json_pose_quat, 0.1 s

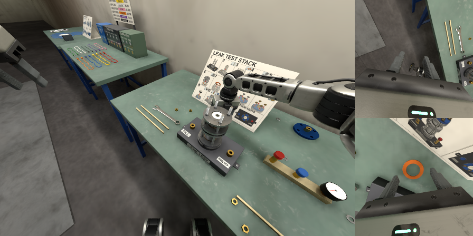R 554 -221 844, 0 0 -100, -2 -100 0, 82. L 405 392 1122, 27 5 -96, 20 -98 0, 49. Base. Head 0 46. Camera 121 0 1281, 70 0 -72, 0 -100 0
{"right": {"position": [0.554, -0.221, 0.844], "rotation": [0.000, -1.000, 0.009, -0.001], "gripper": 0.082}, "left": {"position": [0.405, 0.392, 1.122], "rotation": [0.013, -0.986, -0.100, -0.136], "gripper": 0.049}, "base": [0.000, 0.000, 0.000], "head": [-0.001, 0.800]}

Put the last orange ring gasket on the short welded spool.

{"head": [0.000, 0.800]}
